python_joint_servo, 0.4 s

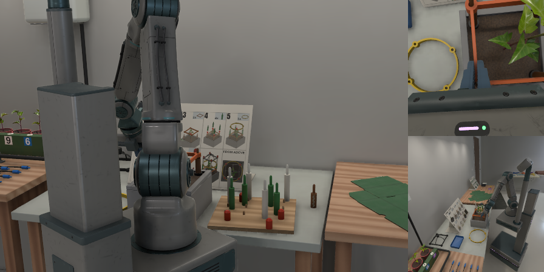R joints -41 13 29 133 -66 27 98, 294 368 919, 44 22 -87, 46 -89 0, 5. Torso joints 461. Base. Camera -651 -845 1367, 69 69 -24, 70 -71 -3
arm.servo_j([-0.708, 0.223, 0.501, 2.322, -1.149, 0.476, 1.714])
arm.gripper.move(0.005)
torso.move(0.461)
base.move(0.000, 0.000, 0.000)

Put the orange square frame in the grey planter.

arm.servo_j([-0.715, 0.230, 0.494, 2.327, -1.175, 0.473, 1.741])
arm.gripper.move(0.000)
